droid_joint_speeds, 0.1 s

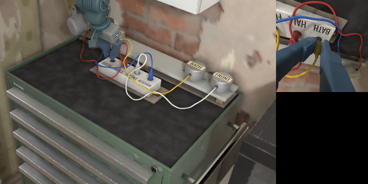R joints -10 52 87 -2 18 10, 744 119 78, 39 6 -92, -3 100 5, 14. Torso joints 381. Base. Camera -123 -586 753, 67 44 -60, 60 -80 8

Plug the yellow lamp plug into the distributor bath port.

[0.02, 0.01, -0.02, 0.03, 0.01, -0.05, 1.00, 0.000, 0.000, 0.000, 0.00]
